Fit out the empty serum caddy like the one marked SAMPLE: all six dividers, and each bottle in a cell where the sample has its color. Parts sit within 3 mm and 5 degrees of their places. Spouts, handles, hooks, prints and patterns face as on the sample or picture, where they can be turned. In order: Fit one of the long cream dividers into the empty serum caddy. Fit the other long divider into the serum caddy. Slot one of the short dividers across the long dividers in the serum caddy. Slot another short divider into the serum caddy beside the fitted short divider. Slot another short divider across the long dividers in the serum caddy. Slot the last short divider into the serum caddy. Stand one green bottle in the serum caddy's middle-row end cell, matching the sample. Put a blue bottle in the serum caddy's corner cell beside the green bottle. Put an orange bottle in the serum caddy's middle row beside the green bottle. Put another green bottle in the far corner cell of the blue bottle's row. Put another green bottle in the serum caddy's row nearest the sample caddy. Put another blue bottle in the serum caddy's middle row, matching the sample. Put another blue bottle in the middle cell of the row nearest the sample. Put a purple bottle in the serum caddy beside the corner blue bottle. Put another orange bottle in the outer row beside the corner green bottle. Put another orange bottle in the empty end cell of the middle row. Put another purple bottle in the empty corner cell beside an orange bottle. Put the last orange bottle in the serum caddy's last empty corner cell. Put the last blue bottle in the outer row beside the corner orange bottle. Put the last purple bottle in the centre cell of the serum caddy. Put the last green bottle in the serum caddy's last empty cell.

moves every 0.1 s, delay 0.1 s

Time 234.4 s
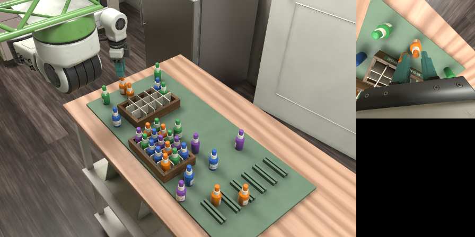C543 R443720558500600500506500600026e380657505

R500518500
R500523499
R500521499
R500513500
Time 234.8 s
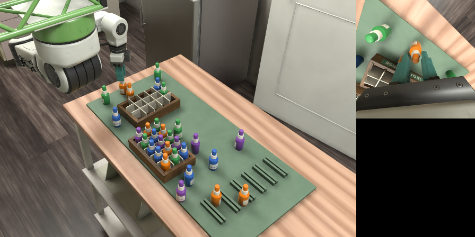C543 R443727558500600500507500600026e381660504

hold
hold
hold
R500500499500500500474
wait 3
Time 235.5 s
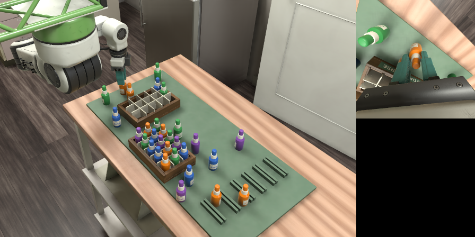C543 R443730558500600500507500600026e382662503

hold
hold
hold
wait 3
R500491500500501500500
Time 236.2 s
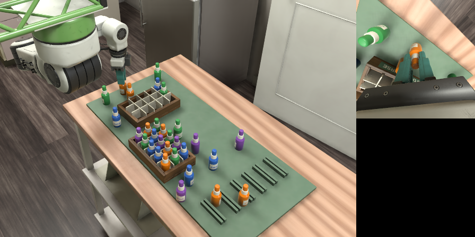C543 R443730558500600500507500600018e382662503

R500481500500504500500
R503467499500512500500e496479506
R507457496500522500500e496470509
R514452492500533500500
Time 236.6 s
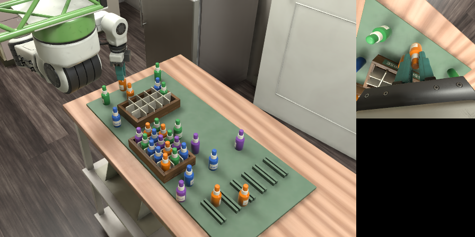C543 R443723558500600500515500599018e381657504

R521454487500540500500
R529461483500543500500
R535469479500544500500
R541481476500544500500e520486517
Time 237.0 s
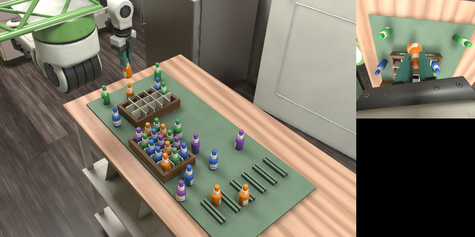C543 R452704553500600500565500576018e382646509

R545492474500543500500e525492518
R545501473499541500500e529497518
R542505475499538500500e529501516
R531508482500529500500e522503511
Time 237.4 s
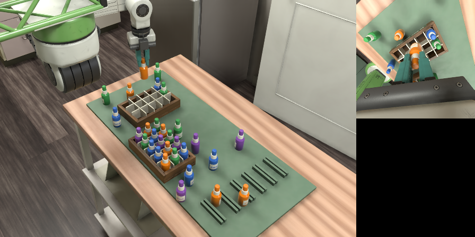C543 R470699543500600500597500523018e392642517

R518510489500518499500e512505505
R507507495500508499500
hold
R500500500
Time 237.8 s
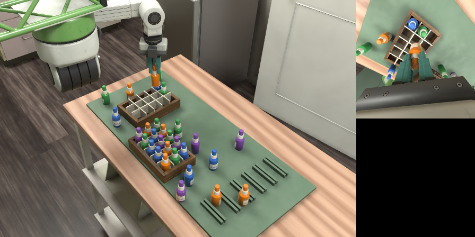C543 R479703537500600500600500493018e399643520

R500500500
R500501500
R500507501
R500515502
R500524502
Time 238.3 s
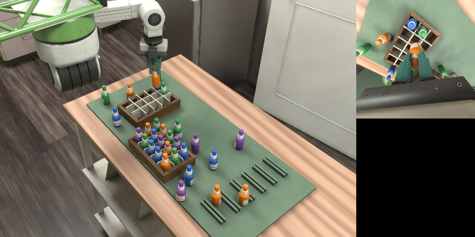C543 R480704538500600500600500493018e399644520

R500529501
R500526499
R500520499
R500522500
